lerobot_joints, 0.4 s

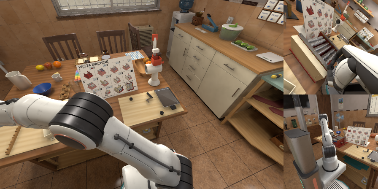R joints -59 37 74 -66 115 95, 456 434 136, 1 0 -100, 35 -94 0, 10, tips 24 44 154, 25 87 156, 9 64 89, -14 61 80, -31 60 72. Torso joints 417. Base. Head -18 46. Camera 18 134 725, 66 -21 -72, -30 -95 0
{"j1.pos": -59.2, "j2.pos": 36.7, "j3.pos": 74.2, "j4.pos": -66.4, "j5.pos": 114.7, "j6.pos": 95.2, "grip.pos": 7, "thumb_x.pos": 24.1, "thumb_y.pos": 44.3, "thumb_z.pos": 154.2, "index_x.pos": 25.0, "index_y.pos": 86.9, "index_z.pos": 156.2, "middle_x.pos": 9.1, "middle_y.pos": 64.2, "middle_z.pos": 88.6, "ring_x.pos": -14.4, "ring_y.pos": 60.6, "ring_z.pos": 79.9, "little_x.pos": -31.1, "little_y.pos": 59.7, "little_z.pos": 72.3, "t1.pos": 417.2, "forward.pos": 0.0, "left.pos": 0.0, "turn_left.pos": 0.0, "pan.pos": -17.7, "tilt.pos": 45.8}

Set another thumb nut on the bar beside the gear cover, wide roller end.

{"j1.pos": -59.2, "j2.pos": 36.7, "j3.pos": 74.1, "j4.pos": -66.3, "j5.pos": 114.8, "j6.pos": 95.1, "grip.pos": 14, "thumb_x.pos": 23.7, "thumb_y.pos": 38.3, "thumb_z.pos": 154.4, "index_x.pos": 23.9, "index_y.pos": 92.8, "index_z.pos": 156.5, "middle_x.pos": 9.2, "middle_y.pos": 64.3, "middle_z.pos": 88.5, "ring_x.pos": -13.9, "ring_y.pos": 60.3, "ring_z.pos": 80.2, "little_x.pos": -32.1, "little_y.pos": 59.7, "little_z.pos": 72.3, "t1.pos": 417.3, "forward.pos": 0.0, "left.pos": -0.1, "turn_left.pos": 0.0, "pan.pos": -17.6, "tilt.pos": 45.9}
